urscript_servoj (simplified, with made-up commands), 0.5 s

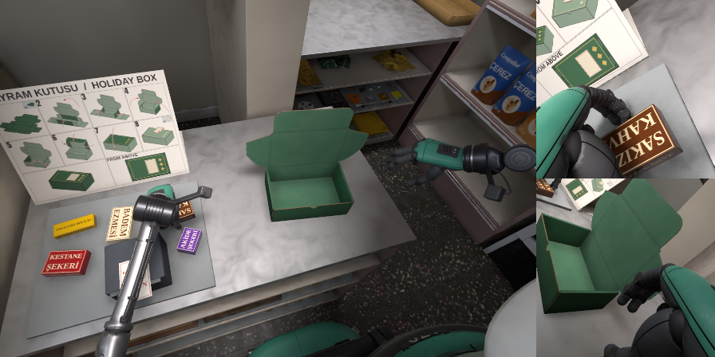R joints 26 99 -41 125 115 -18 -34, 428 -263 164, 21 20 -96, 71 64 29, 46, tips 15 17 124, 24 77 126, 6 77 125, -10 40 66, -21 39 60. L joints 24 44 -24 97 29 -65 34, 549 311 32, 0 -2 -100, -99 -15 0, 73, tips 15 -3 124, 24 -91 125, 6 -91 125, -10 -40 66, -21 -39 59. Torso joints 284. Base. Camera 148 205 696, 54 -21 -81, -29 -95 5
right: servoj([0.4595, 1.7300, -0.7186, 2.1869, 2.0075, -0.3138, -0.5950])
right: rq_move(134)
right: set_thumb([0.015, 0.017, 0.124])
right: set_index([0.024, 0.077, 0.126])
right: set_middle([0.006, 0.077, 0.125])
right: set_ring([-0.010, 0.040, 0.066])
right: set_little([-0.021, 0.039, 0.060])
left: servoj([0.4143, 0.7702, -0.4105, 1.6971, 0.4989, -1.1291, 0.6015])
left: rq_move(61)
left: set_thumb([0.015, -0.003, 0.124])
left: set_index([0.024, -0.091, 0.125])
left: set_middle([0.006, -0.091, 0.125])
left: set_ring([-0.010, -0.040, 0.066])
left: set_little([-0.021, -0.039, 0.059])
set_torso([0.284])
set_base([0.000, 0.000, 0.0000])

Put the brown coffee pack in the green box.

right: set_thumb([0.015, 0.016, 0.124])
right: set_index([0.023, 0.077, 0.126])
right: set_ring([-0.010, 0.041, 0.065])
left: servoj([0.4137, 0.7704, -0.4105, 1.6969, 0.4983, -1.1282, 0.6018])
left: rq_move(129)
left: set_thumb([0.015, -0.015, 0.124])
left: set_index([0.024, -0.079, 0.125])
left: set_middle([0.006, -0.079, 0.125])
set_base([0.000, 0.000, 0.0002])
